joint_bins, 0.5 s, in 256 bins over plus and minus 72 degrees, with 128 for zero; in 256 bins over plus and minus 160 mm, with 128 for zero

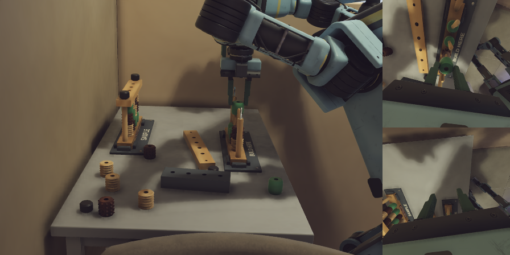R joints 138 3 -100 55 -70 93 -89, 605 -20 221, 0 1 -100, -65 -76 -1, 50. L joints -20 125 59 131 109 -78 19, 384 238 164, 0 0 -100, -76 -65 0, 34. Torso joints 368. Base. Camera -374 1301 504, 63 -71 -31, -74 -67 3

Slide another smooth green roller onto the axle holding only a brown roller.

128 128 128 128 128 128 128 117 118 129 121 131 113 138 133 52 127 128 128 128
